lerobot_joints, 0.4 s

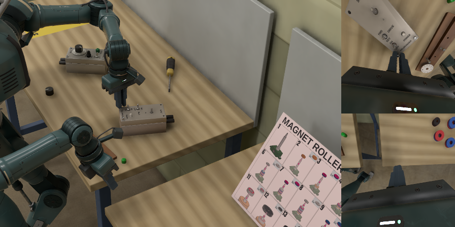R joints 83 73 -77 116 -99 78 -5, 465 -315 146, 36 9 -93, 71 -67 21, 0. L joints 79 34 -80 108 -97 96 27, 423 108 89, 0 0 -100, -71 -71 0, 8. Torso joints 398. Base. Camera 687 -1362 1247, -5 78 -63, 100 8 2
{"right_j1.pos": 83.0, "right_j2.pos": 73.2, "right_j3.pos": -77.0, "right_j4.pos": 115.9, "right_j5.pos": -99.4, "right_j6.pos": 77.5, "right_j7.pos": -5.4, "right_grip.pos": 0, "left_j1.pos": 79.3, "left_j2.pos": 34.2, "left_j3.pos": -80.2, "left_j4.pos": 107.7, "left_j5.pos": -97.4, "left_j6.pos": 96.2, "left_j7.pos": 27.2, "left_grip.pos": 7, "t1.pos": 398.4, "forward.pos": 0.0, "left.pos": 0.0, "turn_left.pos": 0.0}

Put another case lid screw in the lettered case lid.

{"right_j1.pos": 83.0, "right_j2.pos": 73.1, "right_j3.pos": -77.0, "right_j4.pos": 115.8, "right_j5.pos": -99.4, "right_j6.pos": 77.5, "right_j7.pos": -5.4, "right_grip.pos": 0, "left_j1.pos": 78.4, "left_j2.pos": 34.2, "left_j3.pos": -80.8, "left_j4.pos": 107.6, "left_j5.pos": -98.4, "left_j6.pos": 95.3, "left_j7.pos": 27.1, "left_grip.pos": 6, "t1.pos": 398.4, "forward.pos": 0.0, "left.pos": -0.2, "turn_left.pos": 0.0}
